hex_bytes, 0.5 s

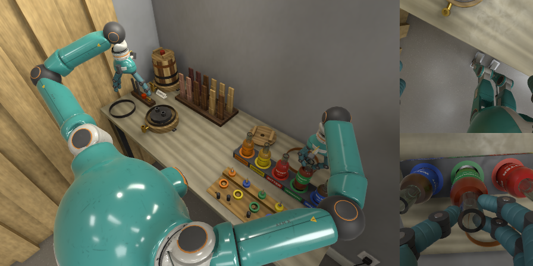R 376 714 502, -1 100 2, -71 -2 70, 13, tips 0 -13 144, 12 20 146, -12 14 146. L -306 554 788, 0 100 0, 94 0 -33, 126, tips 0 75 145, 12 -74 147, -12 -74 147. Base. Camera 1726, -4 72 69, 100 5 0

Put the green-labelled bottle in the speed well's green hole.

8027F2951800800800FF9800800800800800800800800800800800800800800800000800800800800800800800800800800800800
